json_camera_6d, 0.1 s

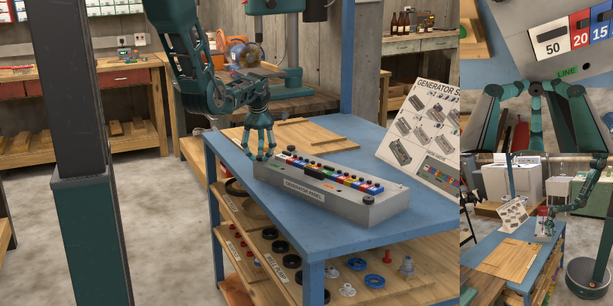R 94 9 1428, 3 97 25, -19 25 -95, 24, tips 0 -22 153, 18 10 153, -17 10 152. Base. Camera 576, -6 -94 -34
{"arm": {"position": [0.094, 0.009, 1.428], "rotation": [0.981, 0.018, -0.195, -0.193, 0.253, -0.948], "gripper": 0.024, "thumb": [0.000, -0.022, 0.153], "index": [0.018, 0.010, 0.153], "middle": [-0.017, 0.010, 0.152]}, "base": [0.000, 0.000, 0.000]}

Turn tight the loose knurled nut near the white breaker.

{"arm": {"position": [0.094, 0.008, 1.427], "rotation": [0.981, -0.117, 0.153, 0.177, 0.233, -0.956], "gripper": 0.027, "thumb": [0.000, -0.022, 0.153], "index": [0.018, 0.011, 0.152], "middle": [-0.018, 0.010, 0.152]}, "base": [0.000, 0.000, 0.001]}
